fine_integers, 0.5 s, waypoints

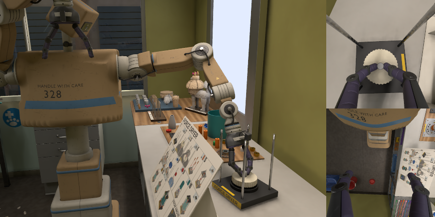R 281 45 522, 0 0 -100, 0 100 0, 126, tips 0 -74 146, 0 74 147. L 385 640 83, 42 12 -90, 28 -96 0, 10, tips 0 13 146, 0 -13 146. Base. Camera 1251 202 576, -95 16 -26, 17 99 -2
28090,4531,52216,-12,31400,-41,12610,0,-7439,14612,0,7363,14674,38536,64021,8319,-29695,-4178,-6920,1023,0,1335,14562,0,-1348,14605,0,0,0

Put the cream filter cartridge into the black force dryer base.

28097,4526,52218,-11,31400,-42,12610,0,-7436,14613,0,7360,14675,38436,63979,7006,-29787,-4139,-6945,0,0,393,14155,0,19,14005,5,10,-1
